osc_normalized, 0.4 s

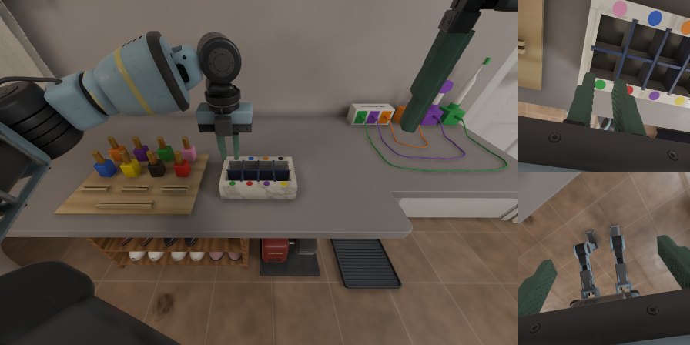R 422 -101 328, 0 0 -100, 0 -100 0, 110. L 554 235 121, 1 0 -100, 36 -93 0, 20. Base. Camera 219 30 407, 69 27 -67, 36 -93 0

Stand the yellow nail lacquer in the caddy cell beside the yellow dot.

[0.000, 0.000, 0.000, 0.000, 0.000, 0.000, -1.00, -0.108, 0.549, 0.068, -0.001, -0.004, -0.014, 0.38, 0.000, 0.000, 0.000]
